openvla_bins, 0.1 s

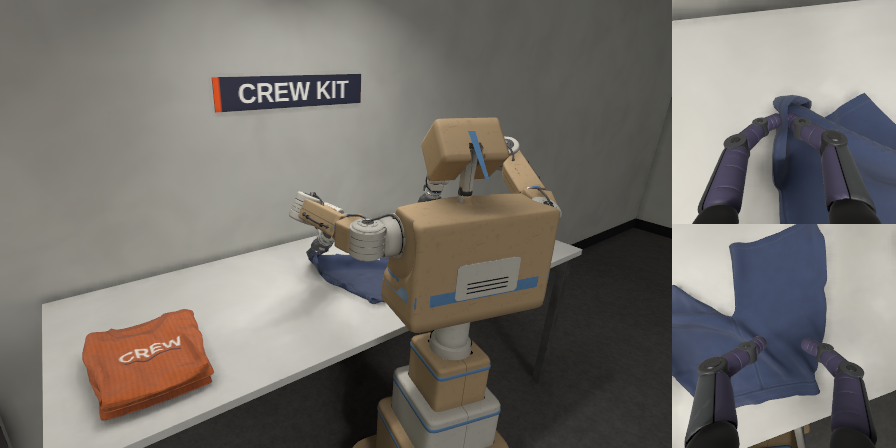R 353 -3 1701, -11 75 66, 99 5 11, 40, tips 0 -29 146, 0 28 147. L -89 129 1741, -32 47 82, 88 -18 44, 0, tips 0 8 146, 0 -9 147. Base. Camera 1633, 1 -93 -37

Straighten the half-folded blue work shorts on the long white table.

128 128 128 128 128 128 83 128 128 128 128 128 128 127 129 126 128 125 127 0 128 128 128 128 128 128 127 133 125
